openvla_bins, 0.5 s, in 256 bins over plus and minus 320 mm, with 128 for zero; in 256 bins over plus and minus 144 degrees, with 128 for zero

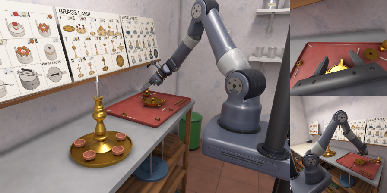R -6 -54 1213, -74 57 36, 21 -31 93, 68. Base. Camera 427, 0 -95 -31

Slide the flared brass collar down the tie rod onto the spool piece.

140 126 171 128 137 133 158 128 128 128
